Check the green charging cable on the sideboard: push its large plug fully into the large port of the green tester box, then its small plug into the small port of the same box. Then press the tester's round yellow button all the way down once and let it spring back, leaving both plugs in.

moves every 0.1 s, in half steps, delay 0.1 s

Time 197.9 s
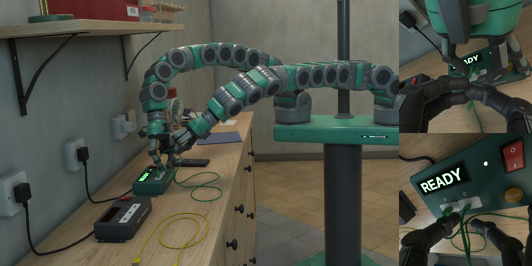C513 R463598591506595468548526584051t500484645i512591639m488515646e503515655 L474588587422562493529547583000t500507630i512497630m488498632e581539627

R493500498522480516500
R489502499517474511500
R493500498511470509500
R491502499509470508500
R492504501506472504500
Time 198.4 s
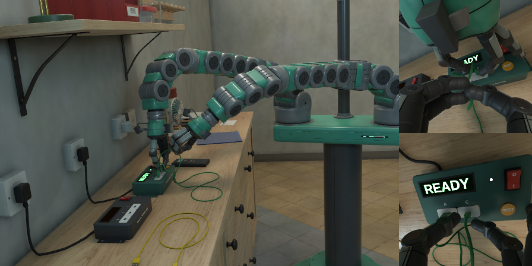C513 R461598591498599485526515595051t500484645i512589640m488515646e505522647 L474588587422562493529547583000t500507630i512497630m488498632e581539627

R491500499503478503500
R496502501503484503500
Re496514499
hold
hold
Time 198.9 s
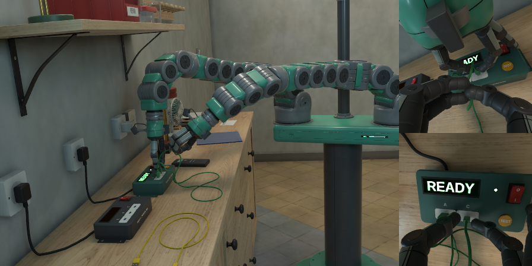C513 R459598591497599489508511599051t500484645i512589640m488515646e503527646 L474588587422562493529547583000t500507630i512497630m488498632e581539627

Ri500498501
Ri500512491
Ri500514489
hold
Ri500506495
hold
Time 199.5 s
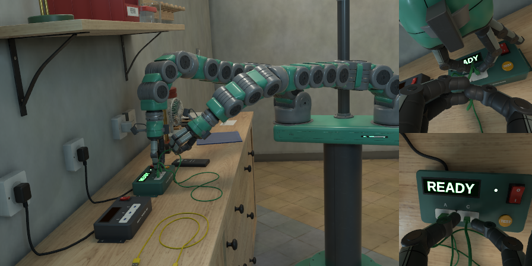C513 R459599591497599489508511599056t500484645i512600632m488515646e503527646 L474588587422562493529547583000t500507630i512497630m488498632e581539627

hold
hold
hold
hold
R502500499
R504498501
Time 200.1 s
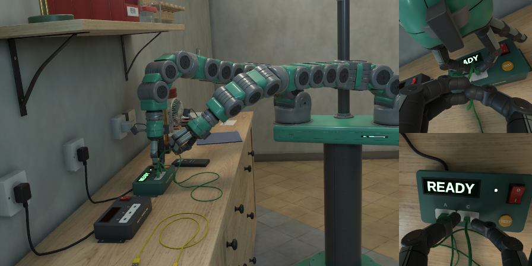C513 R459599591497599489508511599058t500485645i512603628m488515646e503527646 L474588587422562493529547583000t500507630i512497630m488498632e581539627

hold
hold
hold
Rt500508499m500491499
hold
hold
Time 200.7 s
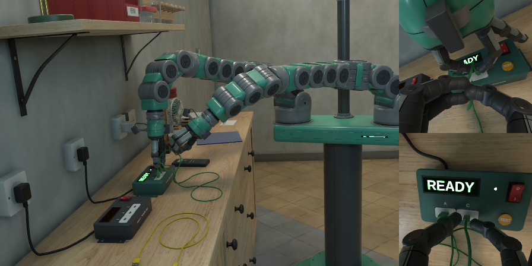C513 R460598591497599489508511599052t500488645i512603628m488511646e504526646 L474588587422562493529547583000t500507630i512497630m488498632e581539627

Rm500494499
Rt500505500m500491498
Rt500507499m500488496
Rt500509497m500486494
Rt500511495m500485493
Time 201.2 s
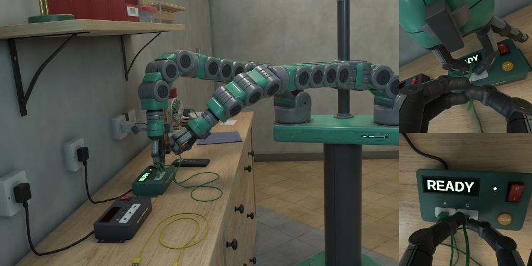C513 R460598591497599489508511599047t500492646i512603628m488508647e504526646 L474588587422562493529547583000t500507630i512497630m488498632e581539627

Rt500513492m500485492
Rt500514490m500484491
hold
Rt500497501m500497499
Rt500489503m500503500
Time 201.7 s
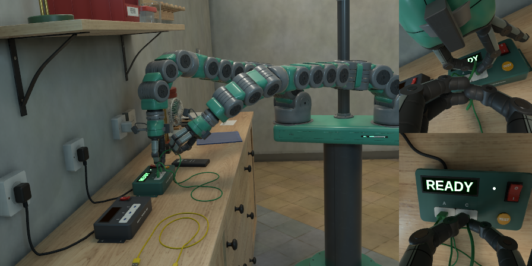C513 R460598592497599489508511599043t500496643i512603628m488509646e504526646 L474588587422562493529547583000t500507630i512497630m488498632e581539627

Rt500482504m500506500
Rt500482502m500509500
Rt500496500m500510501
R500500500t500505499
Rt500508499m500499501
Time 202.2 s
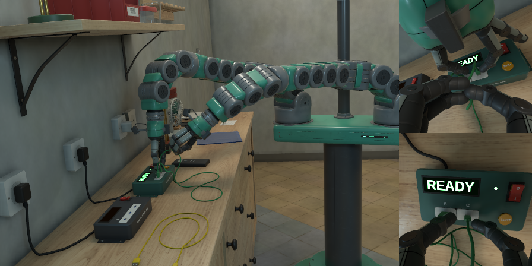C513 R460598591497599489508511599064t500479646i512603628m488517646e504526646 L474588587422562493529547583000t500507630i512497630m488498632e581539627

Rm500495500
hold
hold
hold
R500496500
